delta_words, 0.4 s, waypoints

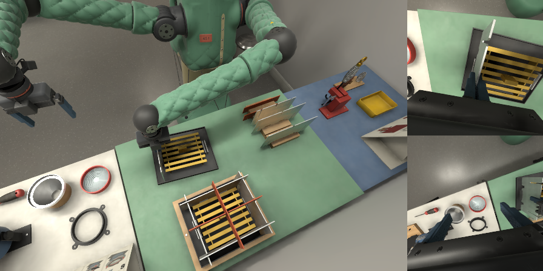R -459 512 341, 0 100 0, 96 0 29, 110. L -168 707 332, -4 100 -1, 96 4 27, 3. Camera 810, 2 87 49, 100 -2 0

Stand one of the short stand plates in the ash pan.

R right 0 tipaway 0 L down 9 tipaway 0 close 3
